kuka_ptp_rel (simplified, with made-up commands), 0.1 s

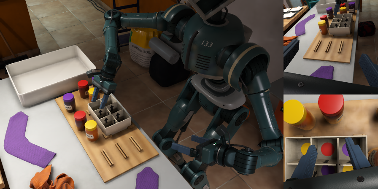R joints 85 48 -96 112 -121 66 60, 513 -167 121, 46 10 -88, 19 -98 0, 53. L joints 1 42 27 110 -67 89 -80, 392 295 236, 32 -90 -29, -90 -18 -41, 110. Torso joints 394. Base. Camera 852 754 993, -40 -64 -65, -85 53 0

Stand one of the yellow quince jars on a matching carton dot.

R: PTP_REL {A1 -0.05, A2 -1.58, A3 0.30, A4 -2.66, A5 1.83, A6 -2.04, A7 -5.24}
R: GRIP(68.3)
